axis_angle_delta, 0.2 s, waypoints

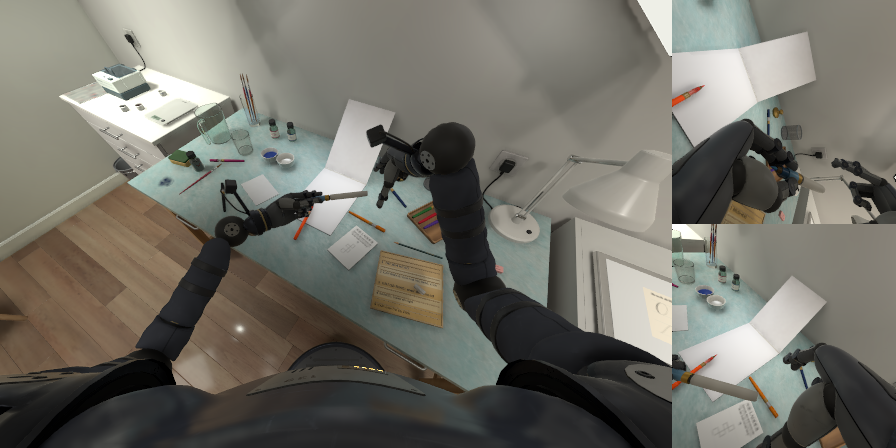R 510 -106 305, 2 27 -96, 99 -11 -1, 96, tips 15 -12 123, 24 106 124, 6 106 126, -10 41 66, -21 39 60. L 511 50 252, 3 -98 19, -87 7 49, 5, tips 15 -33 124, 24 -53 126, 6 -54 125, -10 -40 61, -20 -36 57. Base. Head 0 55. Camera 122 1 700, 57 0 -82, 0 -100 0

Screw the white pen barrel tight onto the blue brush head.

right position: -0.1 -0.2 0.0; rotation: 0.98 -0.21 0.00 0.1; thumb: 0.0 0.0 0.0; index: 0.0 0.0 0.0; middle: 0.0 0.0 0.0; little: -0.1 0.0 0.0
left position: 0.0 -0.2 0.0; gripper: 0.0; thumb: 0.1 -1.4 -0.5; index: -0.2 0.8 -0.3; middle: 0.0 0.8 -0.4; ring: 0.0 0.0 0.0; little: 0.1 0.0 0.0
base: 0.1 0.0 1.7
